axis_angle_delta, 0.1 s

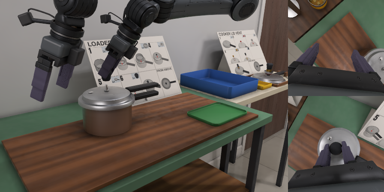R 386 113 998, 42 33 -85, 61 -79 0, 33. L 284 318 1005, 28 24 -93, 64 -77 0, 94. Base. Camera -297 503 1172, 75 -59 -31, -62 -79 1

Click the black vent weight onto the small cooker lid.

right position: -0.1 0.0 -1.2; rotation: -0.10 -0.99 0.01 0.5; gripper: 0.0
left position: 0.0 0.0 0.0
base: 0.0 0.0 0.0
